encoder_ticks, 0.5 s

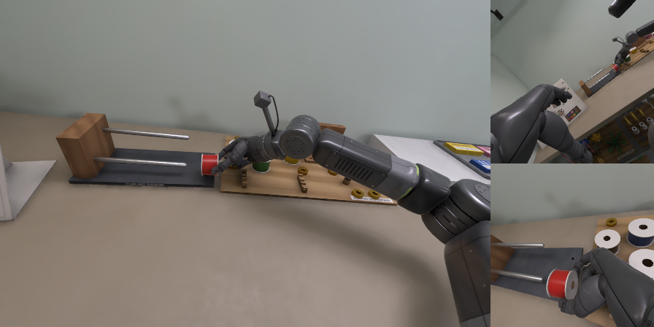R joints 107 59 -82 101 84 -46 87, 642 -173 853, 9 80 -60, 92 -30 -26, 33, tips 15 13 125, 15 77 125, 6 45 62, -10 42 56, -22 41 51. L joints 150 108 -37 128 136 -97 22, 201 330 1066, 45 -21 -87, -79 37 -50, 96, tips 15 12 123, 21 -106 124, 4 -106 125, -13 -107 122, -28 -104 102. Torso joints 98. Base. Head -24 20. Camera 240 -37 1172, 71 -39 -59, -39 -91 13
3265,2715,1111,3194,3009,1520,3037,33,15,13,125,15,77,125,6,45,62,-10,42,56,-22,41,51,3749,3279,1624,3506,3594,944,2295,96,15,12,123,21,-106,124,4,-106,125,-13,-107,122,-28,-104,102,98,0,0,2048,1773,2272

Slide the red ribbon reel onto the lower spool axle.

3267,2689,1099,3190,2981,1528,3069,17,15,25,123,16,66,124,6,45,62,-10,42,56,-21,41,51,3749,3278,1625,3505,3594,943,2296,96,15,12,123,21,-106,124,4,-106,125,-13,-107,122,-28,-104,102,97,0,0,2048,1774,2272
